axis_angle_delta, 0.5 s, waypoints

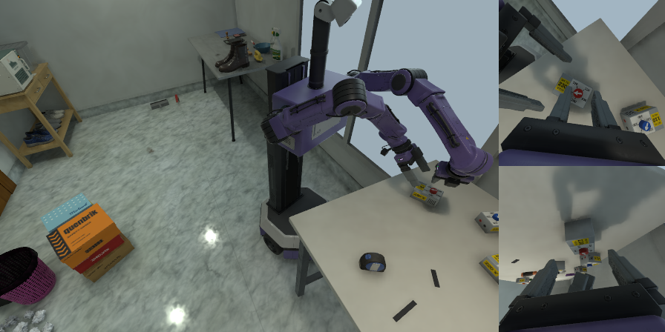R 505 112 102, 71 7 -70, -10 99 0, 94. L 573 116 123, -18 45 -88, 91 41 2, 38. Base. Camera 644 -780 831, -61 41 -67, 63 77 -9

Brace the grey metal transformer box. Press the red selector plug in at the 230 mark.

right position: 0.6 0.2 -0.4; rotation: 0.13 -0.99 0.09 2.6
left position: -0.4 -0.2 -0.5; rotation: 0.23 0.55 -0.80 3.0
base: 0.0 0.0 0.0
